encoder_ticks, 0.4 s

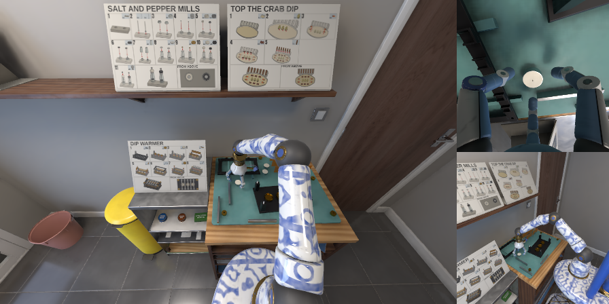R joints 12 52 32 83 -31 54 -110, 594 83 45, 0 0 -100, -77 64 0, 69, tips 0 -42 146, 37 21 146, -37 22 147. Torso joints 582. Base. Camera 25 150 756, 76 -1 -65, -2 -100 0
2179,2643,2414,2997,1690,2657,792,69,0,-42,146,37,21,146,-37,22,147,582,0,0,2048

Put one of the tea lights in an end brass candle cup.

2177,2654,2406,3004,1681,2634,798,35,0,-23,146,21,12,146,-21,12,147,582,0,0,2048
